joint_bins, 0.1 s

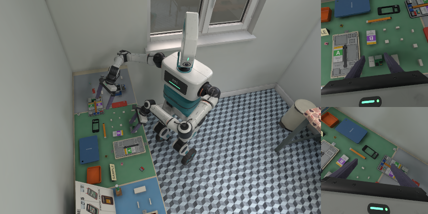R joints 64 65 -50 114 -116 88 46, 531 -336 990, 50 -3 -86, -7 -100 0, 128. L joints 81 10 -95 103 -129 73 70, 469 -89 873, 44 -25 -86, -49 -87 0, 73. Torso joints 347. Base. Camera 950 604 2122, -47 -42 -77, -71 71 5

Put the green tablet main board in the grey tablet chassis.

128 128 128 128 128 128 128 255 127 124 127 123 128 129 129 146 128 128 128 128
